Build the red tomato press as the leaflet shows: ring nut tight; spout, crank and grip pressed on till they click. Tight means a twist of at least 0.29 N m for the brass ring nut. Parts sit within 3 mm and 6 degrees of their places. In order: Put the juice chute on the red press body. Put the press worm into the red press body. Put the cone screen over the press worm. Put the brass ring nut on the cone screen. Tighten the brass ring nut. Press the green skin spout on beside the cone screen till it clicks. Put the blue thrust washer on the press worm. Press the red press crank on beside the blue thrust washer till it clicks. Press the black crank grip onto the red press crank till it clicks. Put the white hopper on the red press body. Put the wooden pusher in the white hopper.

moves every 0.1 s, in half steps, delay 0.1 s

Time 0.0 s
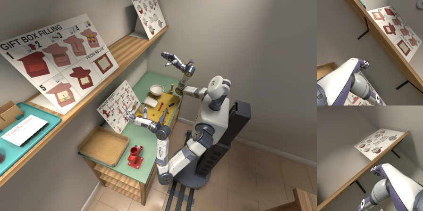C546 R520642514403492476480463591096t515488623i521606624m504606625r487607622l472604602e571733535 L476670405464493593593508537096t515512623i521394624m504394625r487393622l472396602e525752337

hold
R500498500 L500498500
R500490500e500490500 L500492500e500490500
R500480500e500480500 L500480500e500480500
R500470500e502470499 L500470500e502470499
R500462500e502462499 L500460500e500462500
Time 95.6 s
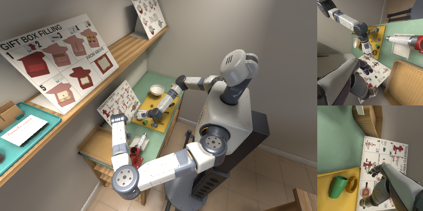C546 R474752461476567570405500468091t515494624i522601625m505599626r488555612l479543593e559675485 L449702397445581521438477425044t515483624i523424626m506423625r490460566l479461559e481647293

Rm499507499r500545511l493558512
Rr502519499l497533496
Rr501511498l499512494
R499508503t500509501i499491501m500491500r500499499l500496502
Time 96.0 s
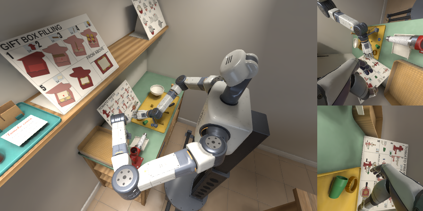C546 R474752461476567570405500468096t515488623i522605624m504606625r488602622l472601604e559675485 L449702397445581521438477425044t515483624i523424626m506423625r490460566l479461559e481647293

R497532512t500511501m500488500r500492499l500497502
R495552522t500508501m500489500l500494503
R493562528t500505500i500495500r500496500
R493556523t500506501m500499500r500498500
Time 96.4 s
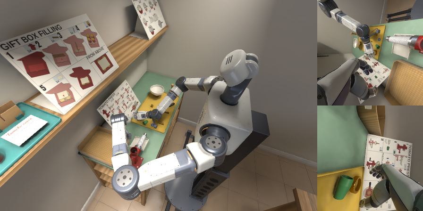C546 R473760465476567570405500468082t515498624i521596625m504594625r488595622l473594607e559679483 L449702397445581521438477425044t515483624i523424626m506423625r490460566l479461559e481647293

R493546519t500502500m500499500r500499500l500501500
R495532513
R496520511e494504492
R498514505
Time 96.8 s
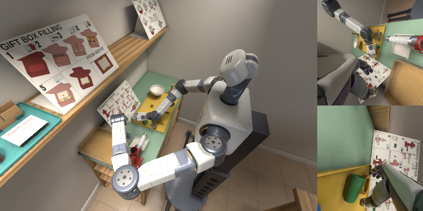C546 R472767468476567570405500468078t515501625i521593625m504593625r488594622l472595607e559682480 L449702397445581521438477425044t515483624i523424626m506423625r490460566l479461559e481647293

hold
hold
hold
Rt507503500i500496500
Rt507512500i500482500
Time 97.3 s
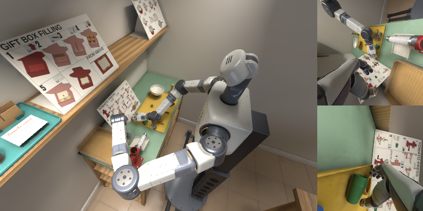C546 R472768468476567570405500468077t516501625i521592625m504593625r488594622l472595607e559682480 L449702397445581521438477425044t515483624i523424626m506423625r490460566l479461559e481647293

Ri502486501
Ri501488501
Rt500504500i501491501
Rt500507500i501491501
Rt501510500i501490501
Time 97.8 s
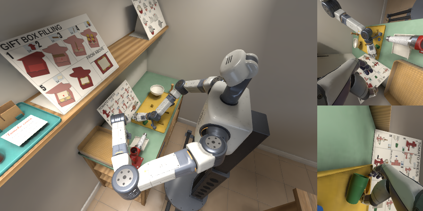C546 R472768468476567570405500468062t522509625i522579627m504593625r488594622l472595607e559682480 L449702397445581521438477425044t515483624i523424626m506423625r490460566l479461559e481647293

Rt501513499i501489500
Rt501516498
Rt501517497
Rt500518497
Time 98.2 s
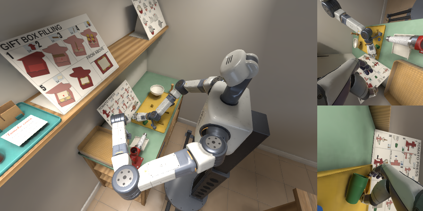C546 R472768468476567570405499468061t522510625i524579628m504593625r488594622l472595607e559682480 L449702397445581521438477425044t515483624i523424626m506423625r490460566l479461559e481647293

hold
hold
R500488500
R500470500497500499500
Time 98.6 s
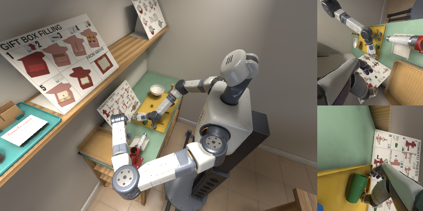C546 R472768468476567570405499468060t522512624i524581628m504593625r488594622l472595607e559682480 L449702397445581521438477425044t515483624i523424626m506423625r490460566l479461559e481647293

R498442501489502501500
R498424501481506502500
R501414502470508503500e522448551
R501414502462510505500e524446551
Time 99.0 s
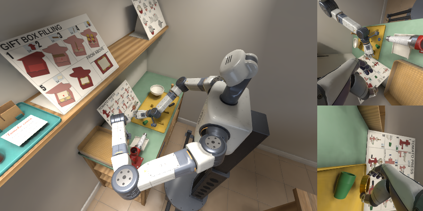C546 R472757468477572565405496470059t522513624i525582628m504593625r488594622l472595607e562675488 L449703397445581521438477425044t515483624i523424626m506423625r490460566l479461559e481647293

R502416499458510505500
R503422496458512505500
R507432488458510505500
R511442481458512505500
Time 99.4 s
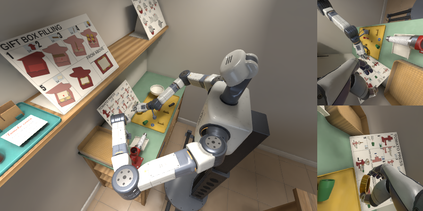C546 R473742467478587545403486479059t522513624i525582628m504593625r488594622l472595607e568666496 L449703397445581521438477425044t515483624i523424626m506423625r490460566l479461559e481647293

R518456469457510503500
R522466458457510503500
R528480447458510505500
R529490440458512505500e526512503
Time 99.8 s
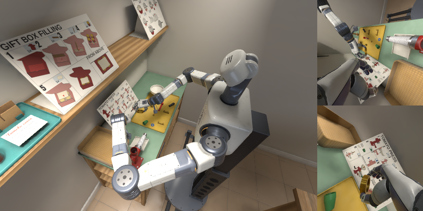C546 R476734460478595520403479491059t521513624i525582628m504593625r488594622l472595607e575665499 L449702397445581521438477425044t515483624i523424626m506423625r490460566l479461559e481647293

R532496436460512504500e524518500
R533498434458510505500e528522498
R536500432458510505500
R536502432458510505500
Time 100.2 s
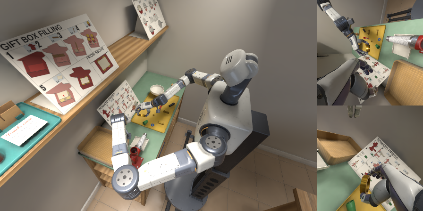C546 R482734446475597495403475504059t521513624i525582628m504593625r488594622l472595607e580669499 L449703397445581521438478425044t515483624i523424626m506423625r490460566l479461559e481647293

R536502432458510505500
R534502433458510505500
R534502433458512505500
R534504433458512505500
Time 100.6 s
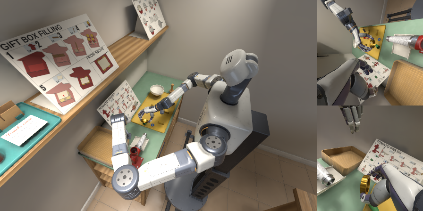C546 R489734432471591470405476518059t521513624i525582628m504593625r488594622l472595607e587677496 L449703397445581521438477425044t515483624i523424626m506423625r490460566l479461559e481647293

R531514439458510505500e539546475
R526526448460510504500
R512540456464508504500
R501544464470508503500
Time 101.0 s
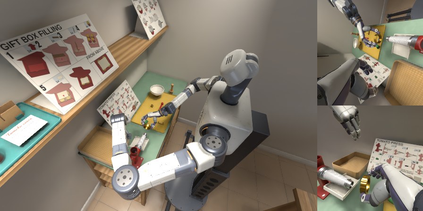C546 R494736420466579449407480531059t521513624i525582628m504593625r488594622l472595607e594687490 L449702397445581521438477425044t515483624i523424626m506423625r490460566l479461559e481647293

R492530470
R493514477494502501500
R493500486
hold
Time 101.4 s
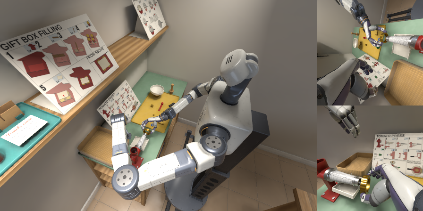C546 R493741414463573442408482536059t521513624i525582628m504593625r488594622l472595607e595693485 L449703397445581521438477425044t515483624i523424626m506423625r490460566l479461559e481647293

hold
hold
R501498497500504500500
R500498496500510500500
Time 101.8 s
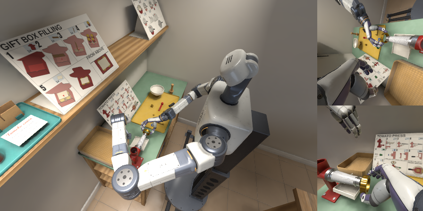C546 R493741414463573443409482536059t521513624i525582628m504593625r488594622l472595607e595693484 L449702397445581521438477425044t515483624i523424626m506423625r490460566l479461559e481647293

R499498494498512501500
R498498492498512501500
R494498483
R490500469e481514483
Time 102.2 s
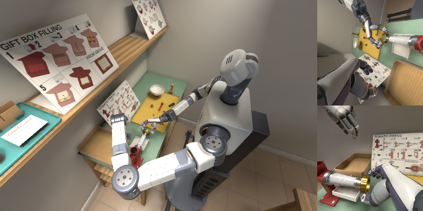C546 R492741412459573445411482543059t521513624i525582628m504593625r488594622l472595607e596697481 L449702397445581521438477425044t515483624i523424626m506423625r490460566l479461559e481647293

R486500462
R485500463
R484500457
R482498453
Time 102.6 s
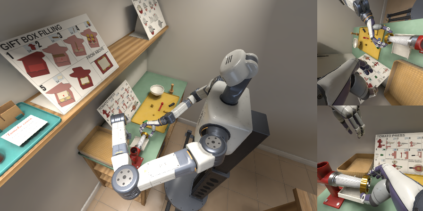C546 R489741405459573445411482543059t521513624i525582628m504593625r488594622l472595607e592700476 L449703397445581521438477425044t515483624i523424626m506423625r490460566l479461559e481647293

R482498449
R480498448
R479500448e465518464
R480498450
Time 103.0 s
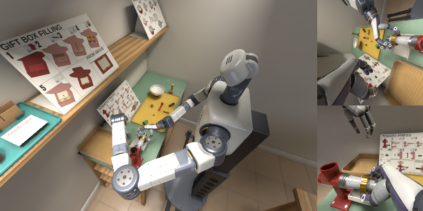C546 R485741395459573445411482543059t521513624i525582628m504593625r488594622l472595607e586704469 L449702397445581521438477425044t515483624i523424626m506423625r490460566l479461559e481647293

R484498457
R489498463
R491500471
R492500473
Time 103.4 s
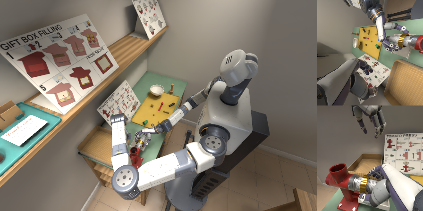C546 R483741387459573445411482543059t521513624i525582628m504593625r488594622l472595607e582706463 L449702397445581521438477425044t515483624i523424626m506423625r490460566l479461559e481647293

R491498477
R495498485
R495496489
R497496490
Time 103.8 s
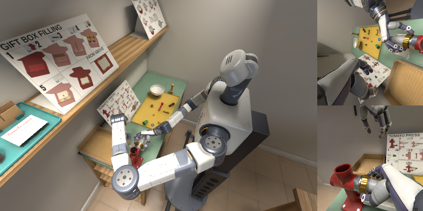C546 R481740384459573445411482543059t521513624i525582628m504593625r488594622l472595607e580707460 L449702397445581521438477425044t515483624i523424626m506423625r490460566l479461559e481647293

R496498491
R498498492
R497498493
R497498493
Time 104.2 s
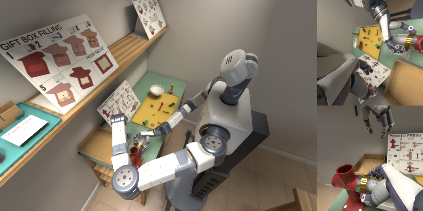C546 R481740382459573445411482543059t521513624i525582628m504593625r488594622l472595607e580708459 L449703397445581521438477425044t515483624i523424626m506423625r490460566l479461559e481647293

R497500495
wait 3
Rt501500501i499493500
Rt501500500i501500500
Rt500498500i500502501m500502500r500502500l500502499
Rt500497500i501504501m500505500r500505500l500504498
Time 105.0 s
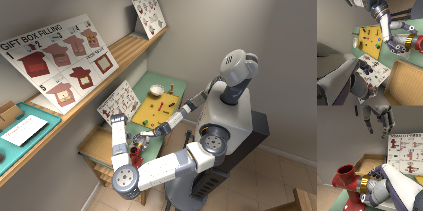C546 R480740382459573445411482543061t520511624i524582628m504593625r488594622l472595607e579708458 L449702397445581521438477425044t515483624i523424626m506423625r490460566l479461559e481647293

Rt499486500i499511499m500508500r500508500l500507497
Rt497484500i498515497m500504500r500504500l500504498
Rt496488500i497513497m500499500r500499500l500499500
Rt497496500i498508498m500498500
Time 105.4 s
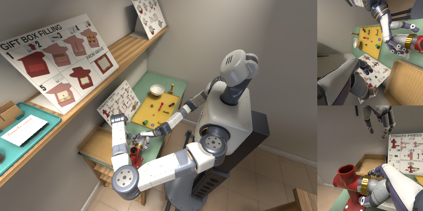C546 R480740381459573445411482543083t518498624i523593628m504600625r488600622l473600605e579708458 L449702397445581521438477425044t515483624i523424626m506423625r490460566l479461559e481647293

R505492506t498500500i499502498m500498500r500498500e497492512
R512480516i499501498
R520466524504502500500t499500500
R528458526512504501500
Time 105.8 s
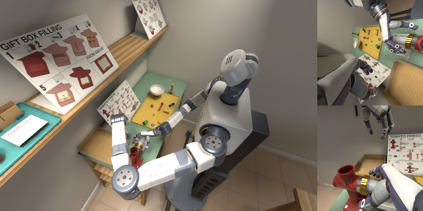C546 R482738383459573445411482543085t516496624i521595627m504597625r488598622l473595607e580706462 L449702397445581521438477425044t515483624i523424626m506423625r490460566l479461559e481647293

R531462514521506503500
R527478496530508503500
R521494479537508504500e486514460
R517502470540510505500e480516450
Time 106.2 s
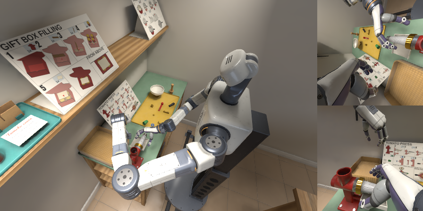C546 R487732386455579459414474543086t515496624i521597625m504597625r488598622l473595607e580707460 L449702397445581521438477425044t515483624i523424626m506423625r490460566l479461559e481647293

R515504471540510505500e480516445
R515504471540512505500e482518440
R516506473540512505500e482516440
R515506471540510505500
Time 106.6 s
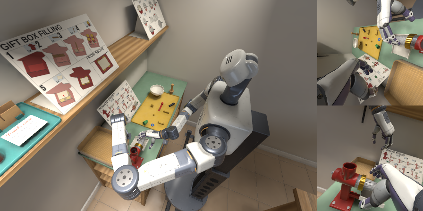C546 R490733381450585484418460540086t515496624i521597625m504597625r488598622l473595607e577710449 L449703397445581521438477425044t515483624i523424626m506423625r490460566l479461559e481647293

R515506471540510505500
R515506471540510505500
R514506473536510505500
R510504480526508503500
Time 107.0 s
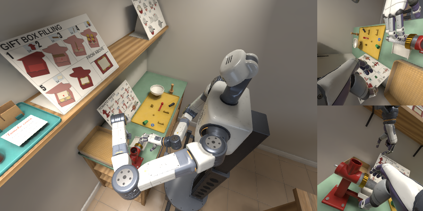C546 R493734377447584511422447533086t515496624i521597625m504597625r488598622l473595607e574712437 L449702397445581521438477425044t515483624i523424626m506423625r490460566l479461559e481647293

R506502488516504501500
R503502496
hold
R500500500500500500500
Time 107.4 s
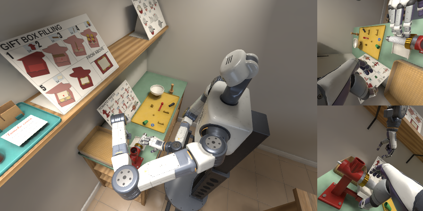C546 R494734375447582520424443530086t515496624i521597625m504597625r488598622l473595607e573712434 L449702397445581521438477425044t515483624i523424626m506423625r490460566l479461559e481647293

R500500500
hold
Rt500496499i500505498m500502499r500501500
Rt499486496i500517493m500511496r500506498l499506497
Rt499476490i500526487m500519493r500516494l498514493
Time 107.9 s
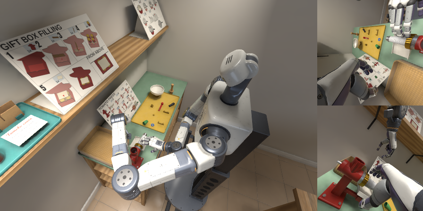C546 R494734375446582520424443530090t515494624i521600624m504598625r488598622l473595607e573712434 L449702397445581521438477425044t515483624i523424626m506423625r490460566l479461559e481647293

Rt501473484i500526485m500527487r500527487l497522486
Rt500480486i500517488l497526479
Rt499490491m500513491
Rt500494494m500507494r500509493
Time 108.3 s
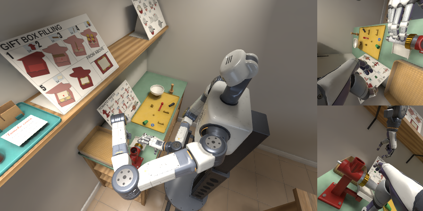C546 R494734375447582520424443530096t515467611i521628608m504625612r488624610l470618591e573712434 L449702397445581521438477425044t515483624i523424626m506423625r490460566l479461559e481647293

Rt500498497i500501499l499504495
R498504501
R496518502
R492536502e496498500
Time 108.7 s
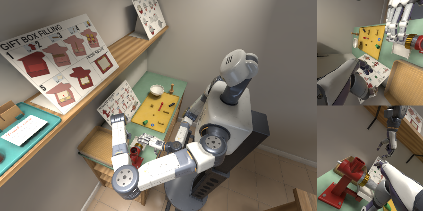C546 R494735375446582520424443530096t515464606i521630607m504631608r488631604l470623586e574712434 L449702397445581521438477425044t515483624i523424626m506423625r490460566l479461559e481647293

R488548503
R488550503
R496554502
R505554497
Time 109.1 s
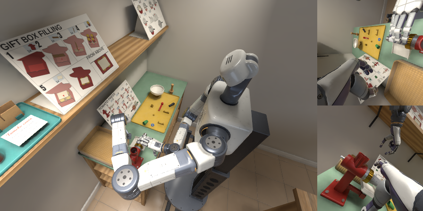C546 R492744376446582521424443530096t515463606i521630607m504631608r488631604l470623585e574712433 L449702397445581521438477425044t515483624i523424626m506423625r490460566l479461559e481647293

R507540497
R500522500502500499500
R483520510i500493506
R467522518i500490508
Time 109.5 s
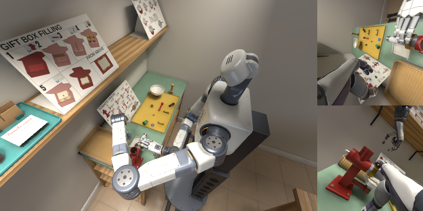C546 R492749375445581521425441530096t515463606i521637601m504631607r488631604l470623585e574713432 L449702397445581521438477425044t515483624i523424626m506423625r490460566l479461559e481647293

R454522524i500488509m500499501e475490508
R450518526i500486511e470490508
R450514526i499487510e473490508
R454510524i499489508e477490507
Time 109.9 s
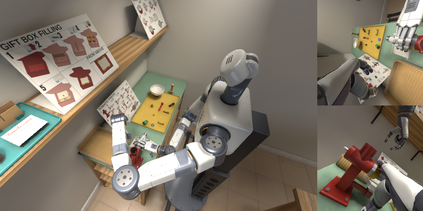C546 R484752379445581521425441529096t515463606i522631606m504630608r488631604l470624585e569711433 L449703397445581521438477425044t515483624i523424626m506423625r490460566l479461559e481647293

R466494521
R480478514
R513466498i499498502
R545462478i500503498
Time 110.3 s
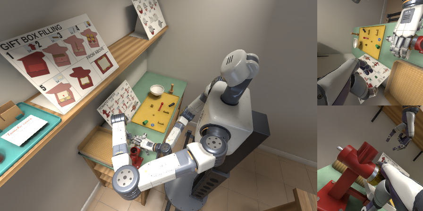C546 R478749382446582521424442529096t515463606i521622612m504630608r488631604l470624585e567710435 L449703397445581521438477425044t515483624i523424626m506423625r490460566l479461559e481647293

R570472466i500507496
R574484465i500507495e529512491
R552514475
R526538485i500502498
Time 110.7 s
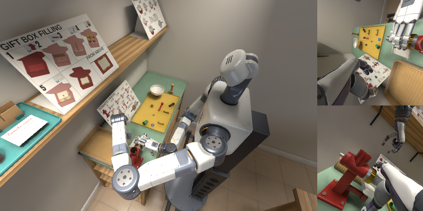C546 R491744376446582521424442529096t515463606i521629608m504630608r488631604l470624585e573712433 L449702397445581521438477425044t515483624i523424626m506423625r490460566l479461559e481647293

R506540495
R498524501
R483520510i501493506
R465522519i502490508
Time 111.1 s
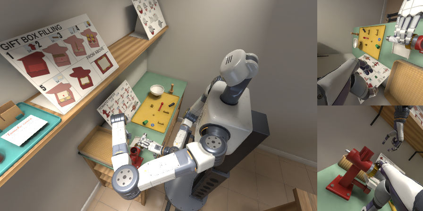C546 R492749375445581521425441530096t515463606i520637601m504631608r488631604l470624585e574713432 L449702397445581521438477425044t515483624i523424626m506423625r490460566l479461559e481647293

R451524523i501489509
R448520525498500496500i501487510
R450516526i500487509e473488508
R455510526i500488508e471488509
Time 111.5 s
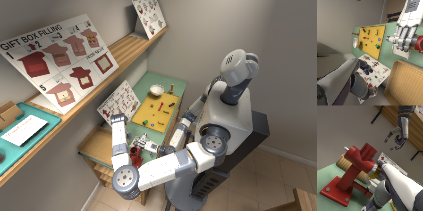C546 R483752379445581521425441530096t515463606i522632605m504630608r488631604l470624585e570711433 L449703397445581521438477425044t515483624i523424626m506423625r490460566l479461559e481647293

R466494521
R480476514l500501498
R512466497i499498502
R543464479i499504498
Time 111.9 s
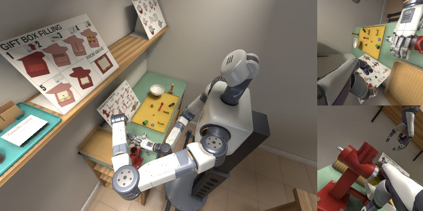C546 R478749382446582521424442530096t515463606i522622612m504630608r488631604l470623585e567710435 L449703397445581521438477425044t515483624i523424626m506423625r490460566l479461559e481647293

R570472466i499507496
R572480466i500507495e527512492
R547490478
R518498491
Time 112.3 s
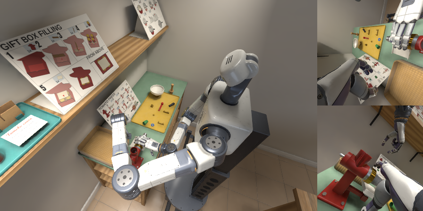C546 R491744376446582521424442530096t515463606i521629608m504630608r488631604l470623586e573712434 L449702397445581521438477425044t515483624i523424626m506423625r490460566l479461559e481647293

R500502500
hold
hold
R505522497
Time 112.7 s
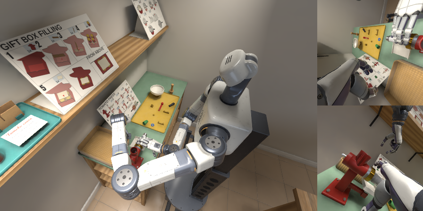C546 R491744376446582521424442530096t515463606i521630607m504630608r488631604l470623586e573712433 L449703397445581521438477425044t515483624i523424626m506423625r490460566l479461559e481647293

R508544494
R507542497
R500524500
R483518510i500493506
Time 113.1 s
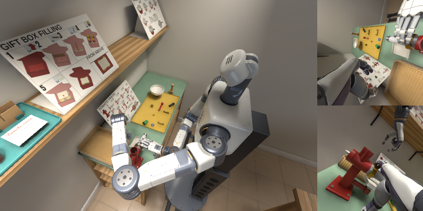C546 R492749375445581521425442530096t515463606i521637601m504630608r488631604l470623586e574713432 L449702397445581521438477425044t515483624i523424626m506423625r490460566l479461559e481647293

R464522517i500490508
R451524523i500488509
R450520526i500487510e472488507
R453516527i500487510
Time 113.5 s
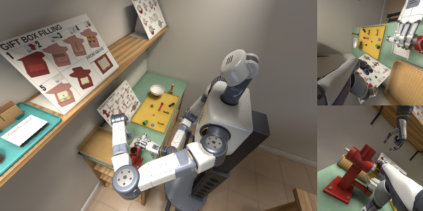C546 R486752378445581521425441530096t515463606i521634603m504630608r488631604l470623586e571712432 L449702397445581521438477425044t515483624i523424626m506423625r490460566l479461559e481647293

R455508526i500489508
R466494521i499491507
R480478514
R513466498i499497502
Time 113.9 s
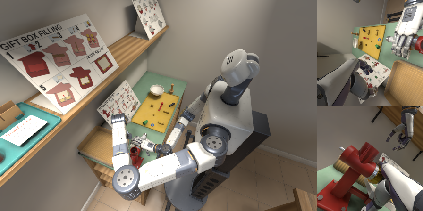C546 R479751381446581521424442529096t515463606i521623611m504630608r488631604l470623586e567710434 L449702396445581521438477425044t515483624i523424626m506423625r490460566l479461559e481647293

R545462478i500503498e515506504
R570472466i500507495e525510497
R572484466i500507495
R552514475
